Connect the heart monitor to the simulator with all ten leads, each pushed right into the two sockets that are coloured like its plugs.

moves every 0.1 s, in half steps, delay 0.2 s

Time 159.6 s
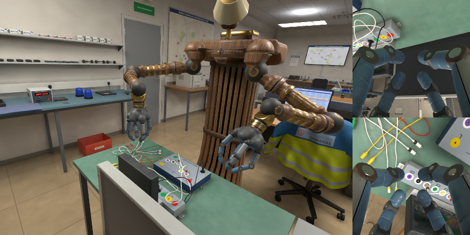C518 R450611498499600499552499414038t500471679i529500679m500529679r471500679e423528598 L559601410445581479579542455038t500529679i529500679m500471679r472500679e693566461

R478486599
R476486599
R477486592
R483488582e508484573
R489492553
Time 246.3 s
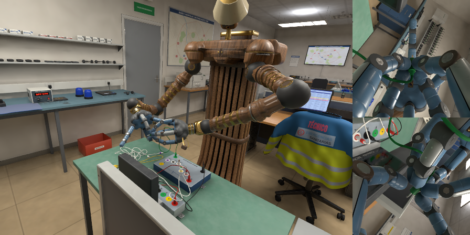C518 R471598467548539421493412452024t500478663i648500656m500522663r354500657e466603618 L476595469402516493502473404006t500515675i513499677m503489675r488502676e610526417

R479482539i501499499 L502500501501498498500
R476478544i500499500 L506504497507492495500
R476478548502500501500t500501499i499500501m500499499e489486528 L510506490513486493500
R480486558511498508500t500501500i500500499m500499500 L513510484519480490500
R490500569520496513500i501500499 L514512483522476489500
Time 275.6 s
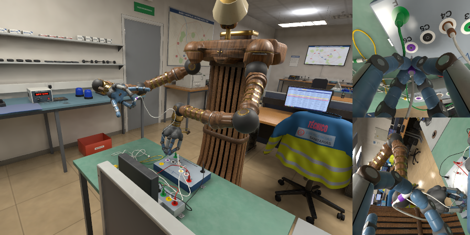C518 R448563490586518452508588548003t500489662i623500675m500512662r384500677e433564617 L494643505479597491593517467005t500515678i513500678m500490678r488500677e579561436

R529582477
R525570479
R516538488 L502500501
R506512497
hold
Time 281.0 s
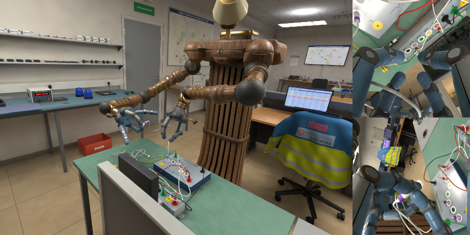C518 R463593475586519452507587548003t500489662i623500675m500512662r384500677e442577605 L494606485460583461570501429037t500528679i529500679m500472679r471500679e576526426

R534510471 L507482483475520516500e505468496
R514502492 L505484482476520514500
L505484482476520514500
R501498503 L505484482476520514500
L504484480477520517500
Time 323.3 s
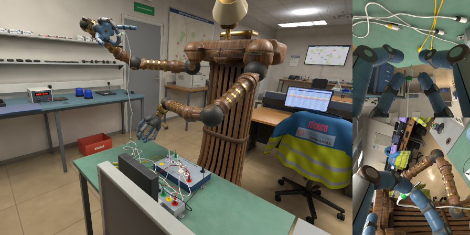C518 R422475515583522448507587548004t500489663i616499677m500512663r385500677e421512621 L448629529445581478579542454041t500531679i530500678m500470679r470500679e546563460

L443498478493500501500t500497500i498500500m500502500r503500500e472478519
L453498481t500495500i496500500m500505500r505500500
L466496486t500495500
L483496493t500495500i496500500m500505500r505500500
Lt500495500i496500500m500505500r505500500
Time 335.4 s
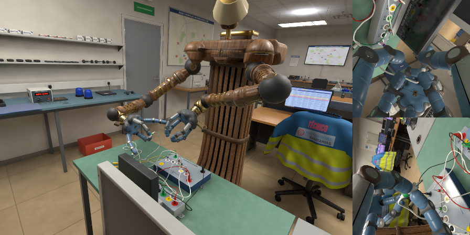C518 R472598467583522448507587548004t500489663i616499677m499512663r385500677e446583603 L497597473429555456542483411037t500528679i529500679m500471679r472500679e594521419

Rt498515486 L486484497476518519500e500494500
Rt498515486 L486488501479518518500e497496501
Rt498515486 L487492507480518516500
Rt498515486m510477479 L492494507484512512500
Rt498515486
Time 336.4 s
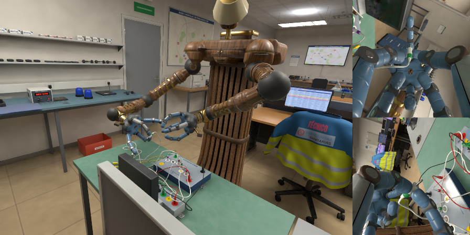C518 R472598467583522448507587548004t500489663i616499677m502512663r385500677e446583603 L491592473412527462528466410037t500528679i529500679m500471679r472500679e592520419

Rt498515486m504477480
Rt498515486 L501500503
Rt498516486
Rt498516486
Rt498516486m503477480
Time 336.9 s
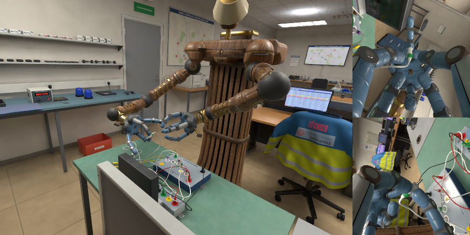C518 R472598467583522448507587548004t500489663i616499677m502512663r385500677e446583603 L491592473412527462528466410037t500528679i529500679m500471679r472500679e592520420

Rt498515486 L498498504500502500500
Rt498515486 L484498512500506504500
Rt498516486 L467498519498510508500
Rt498516486 L453504511497512510500e476502507
Rt498516486m502477480 L447508496497510510500
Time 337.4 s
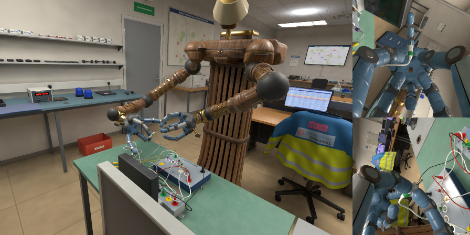C518 R472598467583522448507587548004t500489663i616499677m502512663r385500677e446583603 L487592475409525466525466409037t500528679i529500679m500471679r472500679e590521420

Rt498516486 L454514480497508505500
Rt498516486 L469518469t500496500i497500500m500503500r503500500
R504498500t498516486 L480514469t500494500i495500500m500505500r505500500e510504499
Rt499516486 L488508480e515512497
Rt499516486 L496502491t500494500i495500500m500505500r505500500e513510498
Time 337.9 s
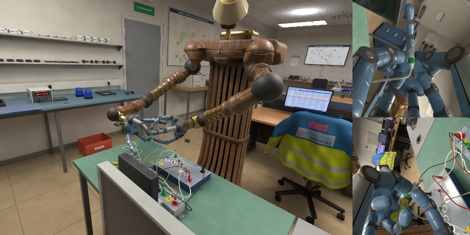C518 R472598467583522448507587548004t500489663i616499677m502512663r385500677e446583603 L475596470407520470522465409032t500525679i527500679m500473679r473500679e588522421

Rt499516486 L501500498t500494500i495500500m500505500r505500500
Rt499516486 Lt500494500i495500500m500505500r505500500
Rt499516486m501477480 Lt500499500i495500500m500505500r506500500
Rt499515486 Lt500500499i495500500m500506500r500500499
Lt500497498i499500499m500502499r503500498
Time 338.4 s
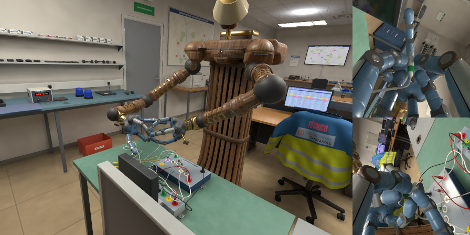C518 R472598467583522448507587548004t500489663i616499677m502512663r385500677e446583603 L474596469407520470521465409020t500519680i520500679m500479679r479500680e590523420

Lt500491496i492499495m501508495r509500495
Lt500497500i498499499m501502499r501500500
Lt500495497i488499494m501512494r509501495
Li489500495m501511495
Lt500496498i495500497m501505497r505501497
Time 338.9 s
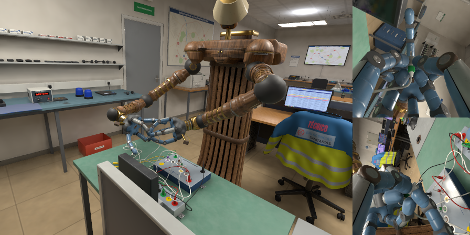C518 R472598466583522448507587548004t500489663i616499677m502512663r385500677e446583603 L474596469407520470521465409015t500516679i519500679m499482679r481499679e590523420

Rt499516486m500477481 Lt500488494i482499489m502517490r517501491
Lt500479488i470499480m502528481r529501482
Lt500477485i467499477m502533476r533502478
Rt500511490m500483487 Li476495484m502534476
Rt500503497m500495496 Lt500481487m502534475r532503477
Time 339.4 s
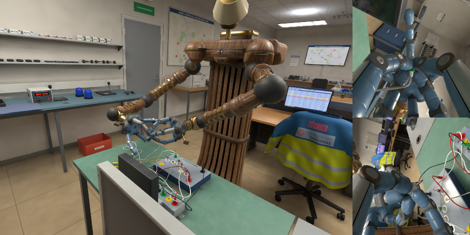C518 R471598467582522448507587548004t500489663i616499677m502512663r385500677e446583603 L475596469407520470522465409009t500512677i510503674m499484678r484498677e590523420

Rt500499500m500501500 Li478494485m501534475
Rt500498500 Lt500481487i475497482m500533476r530503479
Rt500498500m500502500 L500498500500500500500i474497481
Rt500497501m499503500 Li474498481m499532477r529502479
Rt500493501i507500497m499507500r493500497 Lm499531477
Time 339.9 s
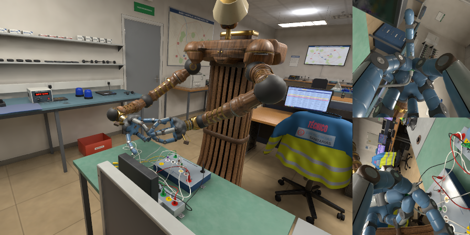C518 R471598466582522448507587548006t500487662i616499677m503513663r385500677e446583603 L475596469407520470522466409006t500512676i511503674m500485677r485499677e590523420

Rt500489501i516500491m497510500r483500491
Rt500488501i517500491m497510500r483500491
R504498502t500491501i516500490m498505500r484500490 L499500502r528501481
Rt500496501i514500491m499500500r485500489
Rt500502500i512500491m500498500r487500490
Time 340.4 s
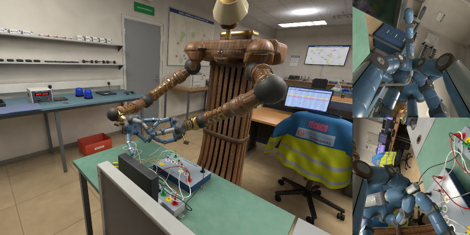C518 R472598467583522448507587548029t500475663i633500668m500524663r368500668e446583603 L474596469407520470522466409006t500512676i511503674m501486677r486500676e590523420

Rt500504500i509500493
Rr495500496 Lt500480486i474498480m498530478r527501481
R499496502
R494496506
R487494511
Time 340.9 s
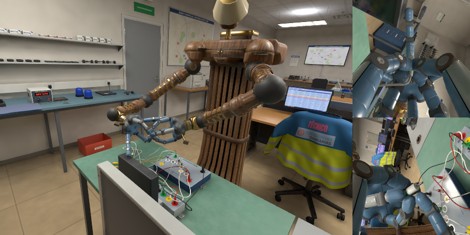C518 R471598467583522448507587548025t500478663i646500658m500522663r354500658e446583603 L474596469407520470522466409006t500512676i511503674m500486677r486500677e590523420

R476492519
R466488525 L502500501503498499500
R459486530 L500506500508492498500
R459488530501500503500 L498512499515486497500t501480486i473499480m497530479r527500482
R460492528502496513500e473464504 L496518498521480495500
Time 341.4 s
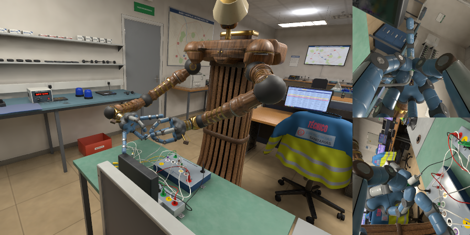C518 R464596472582522448507587548025t500478663i646500658m500522663r354500658e444581606 L474597469408522468524468408006t500512676i511503674m500486677r486500677e590525421

R462500527505490523500 L495518497523478495500
R467514528507488529500 L494518494525476495500
R474526527508486532500 L494520494526476494500e488532509
R479534527508486532500 L494520494524476493500t501479485r526500482
R482540524510486533500 L495518493523476495500
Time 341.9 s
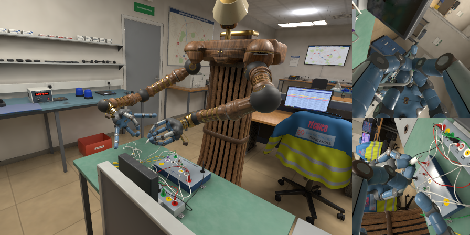C518 R453599480580541456486585551025t500478663i646500658m500522663r354500658e437571608 L472603467417535457542487410006t500512676i511503674m500486677r485499677e588534423

R485544524510486533500 L493520492525476495500
R488544523510486533500 L493518492525476495500
R489544521509488534500e483466493 L494520490524476493500t501479485i473500479m497529479r526499482
R489544521507488533500e484466496 L494520490524476493500
R488544523508486532500 L494518490525476495500t501479485i475497482m496529479
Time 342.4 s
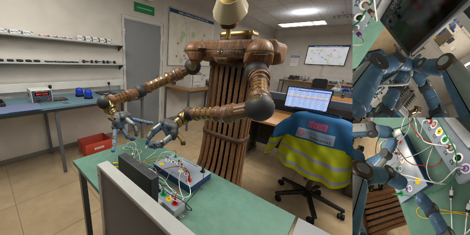C518 R448612486569566469455572554024t500478663i646500658m500522663r354500658e433563608 L470610464430551449561504421006t500512676i511503674m500486677r485499677e586544426

R489544524510486533500 L494520490525476495500
R490544522509488534500 L493520487525476495500
R489546521507488533500 L494522490525476495500e489524512
R489546521508486532500 L494522490524478493500
R490546522510486533500 L493522487524478493500
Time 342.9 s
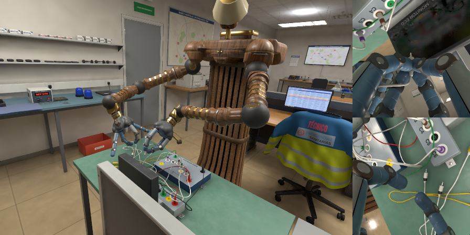C518 R443626493549586482430550551024t500478663i646500658m500522663r354500658e430557608 L468616461445566449578518440006t500511676i511502674m500485677r485499677e584552429

R491546520509488534500e492476486 L495522488525476495500t501479485i474498481r525499483
R492548519507488533500e492478485 L497524489525476495500
R495548518508486532500 L495524488525476495500
R497550514508486532500 L496524486523476495500
R499552511508488532500 L495524488526478494500t501479485
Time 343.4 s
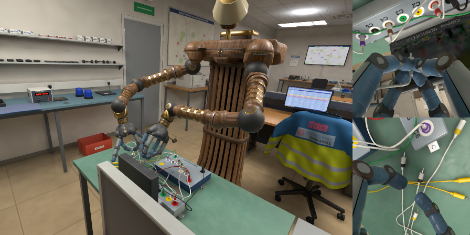C518 R439640499523597493413523543024t500478663i646500658m500522663r354500658e428552606 L467624458460580456590525464006t500511676i511502674m500485677r485499677e582559433

R500550509508488532500 L495524488525478495500t501479485m496529480r525499484
R502548505505492523500e503502470 L498526487525476495500t501479485
R504542502502496513500e505508478 L498526487523478495500t501479485
R502524501502498505500 L499534490521482495500t501479484i475498482m496529479
L499540493515486497500t501479484
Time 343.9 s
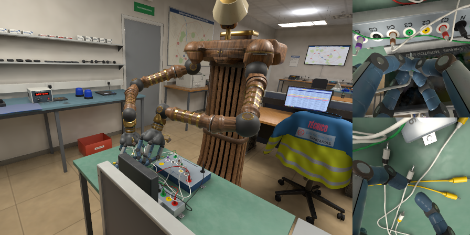C518 R438654501501600500407501536024t500478663i646500658m500522663r354500658e429552600 L465632455473591469596525491006t500511676i511502674m500485678r485499677e581566437

L502544496507492499500t501479484e498518512
L503538499t501479484
L504522502t500482488m501532477r530501478
hold
hold
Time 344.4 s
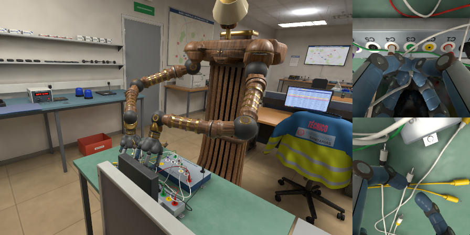C518 R438655501500600500407500536024t500478663i646500658m500522663r354500658e429553600 L465642454477594474597524499006t500511676i511502674m500485678r485499677e581570440

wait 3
L503498499
hold
L503498499
hold
hold
R504510500500498500500 L504504500501500503500
R507522499500496500500 L506510501502502505500
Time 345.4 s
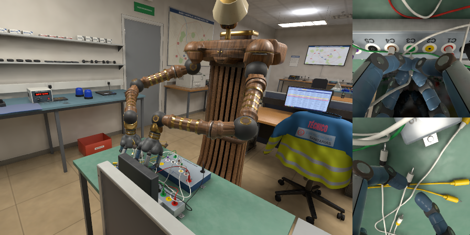C518 R438655501500600500407500536024t500478663i646500658m500522663r354500658e429553600 L465642454477594474597524499006t500511676i511502674m501486677r486499676e581570440

R507530499500494500500 L505512503
R505532498499494502500 L504510502
R502530501 L502508501
R502526501 L502508501
R502518501e505508491 L504510502
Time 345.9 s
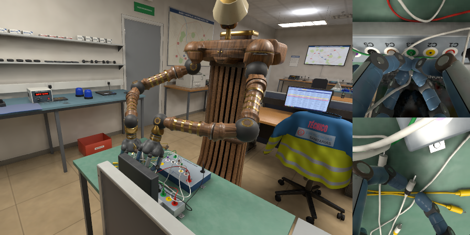C518 R438663500500600500405500532024t500478663i646500658m500522663r354500658e431557598 L466645454474593474597526498006t500511676i511502674m501486677r486499676e583572440

R502512501t500503500m500497500e503504490 L503514499
R502506501t500505500m500495500e502504492 L503518499
Rt500505500 L503520499
R503502499501498498500t500505500i499500500m500496501 L503520499
Rt500505500m500495500 L503522499
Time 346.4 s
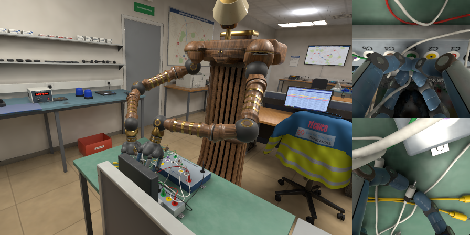C518 R438666500499600499405499532016t500482663i647500657m500518663r354500658e431558598 L466647454474593474596526498006t500511676i511502674m501485677r486499676e583574441

Rt500505500m500495500 L501518498
Rt500505500m500495500
R504502502t500504497i501500499m500495496
Rt500504497i499500501m500494496r502500502
Rt500504497i499500501m500493496r503500503
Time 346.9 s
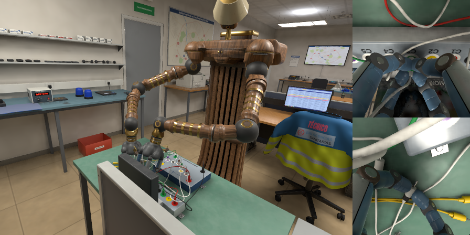C518 R438666500500600499405500532008t500487664i644500659m500515664r354500658e431558598 L466648454474593474596527498006t500511676i511502674m501486677r486499676e583574442

Ri498499502
Rt500504498i497499502m500494497r503500503
Rt500505497i497499503m500493496r503500502
Ri496500504m500492495r503500502
Rt500505496i493500506m500491494r502500501
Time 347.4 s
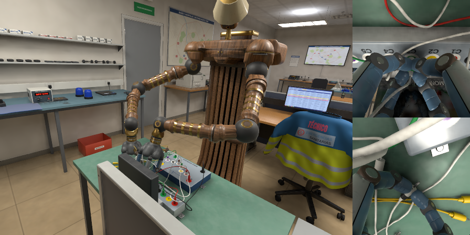C518 R438666500500600499405500531005t500489663i644500659m500513663r359500662e431558598 L466648454474593474596527498006t500511676i511502674m501486677r486499676e583574442

Rt500506496i495500505r499500499 Lm499531477r529501479
Rt500506495m501490493r499500499 L503514499t500488492i483498489m499523485r521501486
L503512499t500501499i499498499m499506496r505501497
Rt500507495i493500505m501488492r499500499 L503510499t500510502i511498504m499493501r493501502
L501506498t500512503i513497505m500492501r491501502
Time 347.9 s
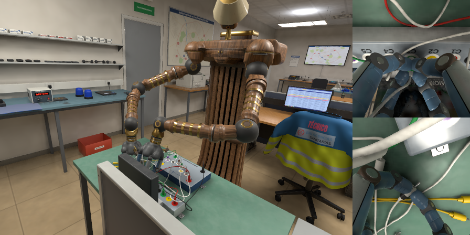C518 R438666500500600499405500531005t500489663i644500659m499513663r363500665e431558598 L466648454474593474596527498007t500511676i511503674m500485677r485499676e583574442

Rt500508494i492500506m501487491r501500500 L501502498t500513504i515497506m500491502r491500503
Rt500509493m501486490 L502494501t500505502i511499505m500495502r495500502
Li508500503m500499501r499500501
Rt500510492m501485488 Lt500499500
Ri492500506m501484488r501500500
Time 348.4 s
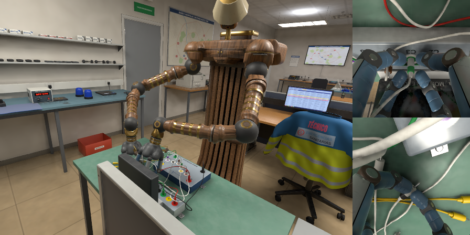C518 R438666500500600499405500532004t500489663i640500662m499513663r365500667e431558598 L466649454474593475597526498028t500524679i525499680m500476679r476500679e583574442

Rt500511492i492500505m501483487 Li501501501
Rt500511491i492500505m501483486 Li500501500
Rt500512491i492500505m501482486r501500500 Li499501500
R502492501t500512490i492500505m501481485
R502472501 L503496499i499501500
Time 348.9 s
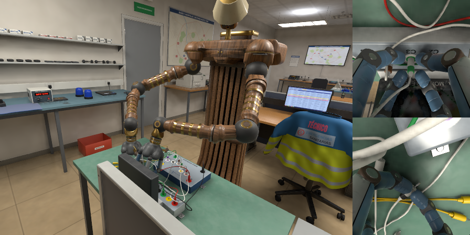C518 R438666500500600500405500531004t500489663i633500667m499513663r366500668e431558598 L466649454474593475597526498026t500523679i526500680m500477679r477500679e583574442

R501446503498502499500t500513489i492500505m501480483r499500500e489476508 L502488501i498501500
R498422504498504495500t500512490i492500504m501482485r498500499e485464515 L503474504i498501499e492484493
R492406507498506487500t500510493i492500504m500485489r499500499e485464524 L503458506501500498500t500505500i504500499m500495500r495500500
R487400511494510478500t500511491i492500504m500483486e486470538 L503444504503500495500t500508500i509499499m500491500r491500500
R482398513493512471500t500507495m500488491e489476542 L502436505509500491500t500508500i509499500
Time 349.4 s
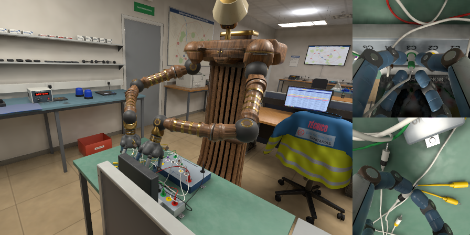C518 R438650501504600499406505534000t500493659i621500674m500507659r370500670e428551603 L466644455475593475597526498027t500524679i524501679m500477679r476500679e583571440

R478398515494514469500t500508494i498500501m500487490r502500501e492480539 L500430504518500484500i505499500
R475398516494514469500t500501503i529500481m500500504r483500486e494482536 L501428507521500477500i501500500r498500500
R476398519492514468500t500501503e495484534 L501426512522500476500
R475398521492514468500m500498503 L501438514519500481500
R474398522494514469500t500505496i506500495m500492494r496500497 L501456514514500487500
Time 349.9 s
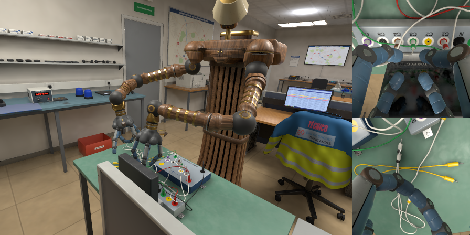C518 R432623505530595489416531544000t500493663i637500665m500509663r361500663e426544616 L466625457489599489599511501044t500532679i532500679m500468679r468500679e575561438

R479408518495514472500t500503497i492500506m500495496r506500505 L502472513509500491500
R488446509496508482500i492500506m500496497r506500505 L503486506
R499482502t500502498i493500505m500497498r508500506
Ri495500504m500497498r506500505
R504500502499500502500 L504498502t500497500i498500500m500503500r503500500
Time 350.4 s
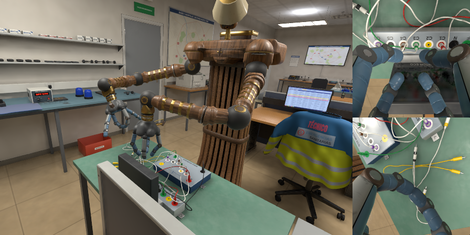C518 R428605508545587482427548549000t500493663i637500664m500508663r361500663e426543622 L466619460496600496600504501044t500532679i532500679m500468679r468500679e570558438

R505512516500492509500t500499499i500500501m500501499r500500501 L509496521499508506500t500497499i496500499m500504499r504500499
R508530532502482517500t500492499i507500495m500508499r494500495 L514494542496518512500t500492497i489500496m500512495r511500495
R513556539504476522500t500487500i511500492m500513500r490500492 L518492555494526515500t500499499i499500499m500502499r502500499
R512576541503474524500t500488501i509500492m500512501r491500492e505512512 L518492560495528518500t500496498i494500497m500507497r507500497
R512588541503474524500e505512512 L519492561495528518500t500503502i504500503m500495503r495500503
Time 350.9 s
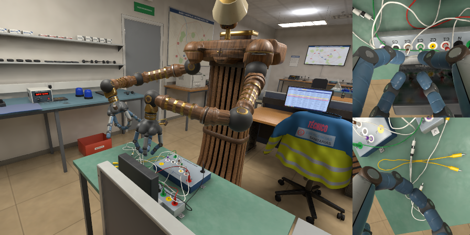C518 R428612514537592487418539541008t500486662i640500663m500514662r360500663e426544625 L468618467488599494599511489030t500526677i525500677m500476676r476500676e574560437

R510590540505474525500t500498500 L519492561496528516500i503500502m500496502r496500502
R512588541504474527500m500501500r499500499 L520494563496528516500e521510495
R512588541502474526500m500499500 L518494562495528518500
R512586541502474526500m500499500e509518512 L518492562495530518500
R512584541503474524500e508516507 L519492561496530516500
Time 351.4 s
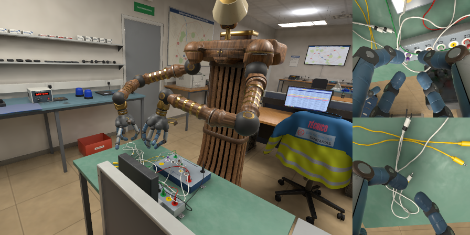C518 R430637525517598496403517519023t500479663i645500657m500521663r354500657e428549631 L472616484471595494589525463037t500529679i529500679m500472679r472500679e581564436

R510574533504478522500e507516504 L519494561496528516500
R510560524502484517500e505516498 L517496561495528518500
R507532513501490510500e504512497 L512498561495528518500
R503510506e500504496 L508504561495528518500
R502498501 L499512561495528518500
